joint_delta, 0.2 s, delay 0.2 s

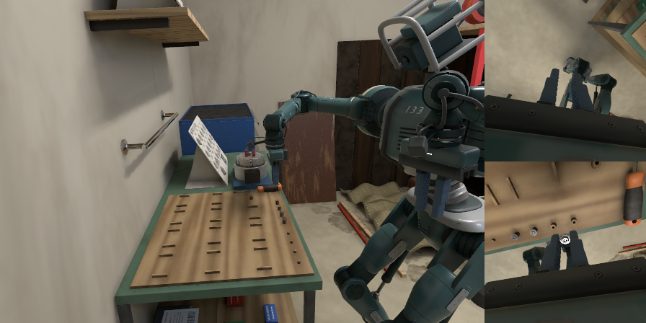R joints 95 52 -99 109 -89 84 -116, 437 -222 118, 0 0 -100, -13 -99 0, 16. L joints 97 86 -68 126 109 -113 61, 298 362 266, -1 0 -100, 30 -95 -1, 21. Torso joints 326. Base. Camera 703 823 536, -13 -94 -30, -99 16 -5

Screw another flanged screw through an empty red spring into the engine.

R572608500418547569353494 L500500500500500500501500 B500500500
